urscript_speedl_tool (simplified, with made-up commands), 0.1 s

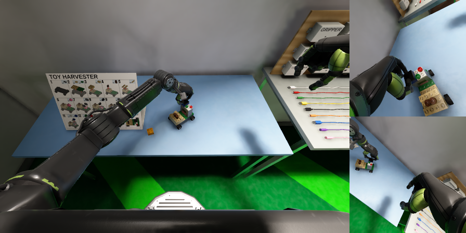R 357 246 307, 0 100 -1, -17 1 99, 27, tips 15 17 124, 15 76 125, 6 43 74, -10 41 66, -21 39 60. L 52 553 499, 3 100 2, -79 3 -61, 6, tips 17 -32 105, 18 -62 107, 6 -44 74, -10 -40 67, -21 -39 59. Base. Head 0 54. Camera 1419, 0 81 59, 100 0 0

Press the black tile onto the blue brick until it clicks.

right: speedl(in_tool([0.000, 0.000, 0.000, 0.00, 0.00, 0.00]), a=5)
right: rq_move(182)
right: set_thumb([0.000, 0.000, 0.000])
right: set_index([0.000, 0.000, 0.000])
right: set_middle([0.000, 0.000, 0.000])
right: set_ring([0.000, 0.000, 0.000])
right: set_little([0.000, 0.000, 0.000])
left: speedl(in_tool([-0.003, 0.001, 0.003, 0.00, 0.00, 0.00]), a=5)
left: rq_move(230)
left: set_thumb([0.000, 0.000, 0.000])
left: set_index([0.000, 0.000, 0.000])
left: set_middle([0.000, 0.000, 0.000])
left: set_ring([0.000, 0.000, 0.000])
left: set_little([0.000, 0.000, 0.000])
set_base([0.000, 0.000, 0.00])
set_head([0.00, 0.00])
